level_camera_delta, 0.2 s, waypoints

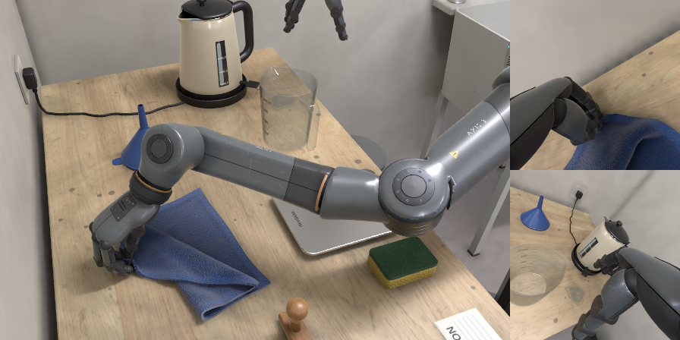R 127 441 993, 0 100 0, -91 0 42, 96, tips 17 -13 122, 29 106 124, 6 107 125, -18 107 121. L -219 641 549, 0 100 1, 84 -1 54, 0, tips 17 -41 120, 24 -55 123, 6 -57 124, -13 -52 121. Camera 657, 0 64 77, 100 0 0

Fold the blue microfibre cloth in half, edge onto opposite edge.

R500500500 L505494502500500500500t504474487i499517493m500512495r500500500
